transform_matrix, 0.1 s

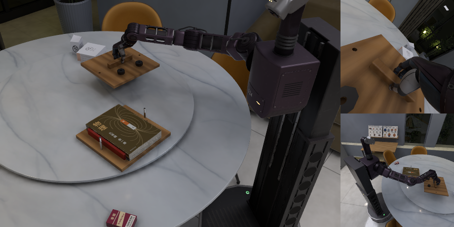R 505 -615 140, 0 0 -100, 53 -85 0, 16, tips 13 23 104, 22 51 105, 3 51 105, -10 50 102, -23 49 92. Base. Camera 696 871 1020, -22 -74 -63, -96 28 2
matrix: 0.847 0.532 -0.002 0.505 0.532 -0.847 -0.003 -0.615 -0.003 0.001 -1.000 0.140; gripper: 0.016; thumb: 0.013 0.023 0.104; index: 0.022 0.051 0.105; middle: 0.003 0.051 0.105; ring: -0.010 0.050 0.102; little: -0.023 0.049 0.092
base: 0.000 0.000 0.000

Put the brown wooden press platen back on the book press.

matrix: 0.846 0.533 -0.002 0.505 0.533 -0.846 -0.002 -0.614 -0.003 0.001 -1.000 0.143; gripper: 0.001; thumb: 0.014 0.061 0.084; index: 0.017 0.033 0.097; middle: 0.004 0.041 0.101; ring: -0.010 0.043 0.099; little: -0.022 0.047 0.091
